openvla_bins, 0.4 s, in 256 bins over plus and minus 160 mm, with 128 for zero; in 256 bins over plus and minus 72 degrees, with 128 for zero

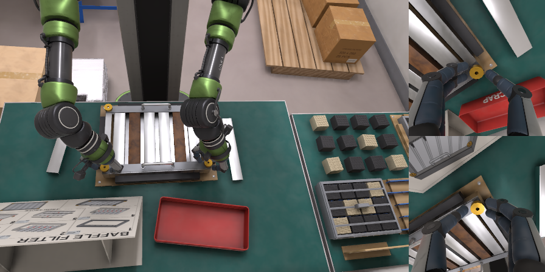R -291 89 833, -14 43 89, -93 -37 3, 30, tips 0 -24 145, 12 24 146, -12 23 147. L 13 82 885, -14 43 89, 77 61 -17, 31, tips 0 24 145, 12 -23 147, -12 -24 146. Base. Camera 877, 14 -45 -88

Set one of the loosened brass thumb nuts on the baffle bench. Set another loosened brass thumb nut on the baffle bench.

127 130 130 123 144 160 35 128 133 128 128 124 128 128 123 128 128 129 129 123 144 159 37 128 124 128 128 133 128 128 131 128 128 128 128
